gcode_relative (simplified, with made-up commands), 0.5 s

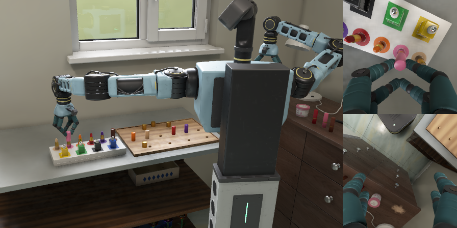R 422 -239 1121, 0 0 -100, 57 82 0, 112, tips 19 -66 131, 19 66 131, -19 66 131, -19 -66 131. L 314 677 880, 0 0 -100, -63 77 0, 12, tips 18 15 130, 19 -14 130, -19 -5 126, -19 5 127. Base. Camera -1201 407 1552, 92 -12 -36, -11 -99 3

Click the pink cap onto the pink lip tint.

T2 G91 G1 X-0.4 Y0.1 Z-11.8 A0.0 B0.0 C0.0 S0.0
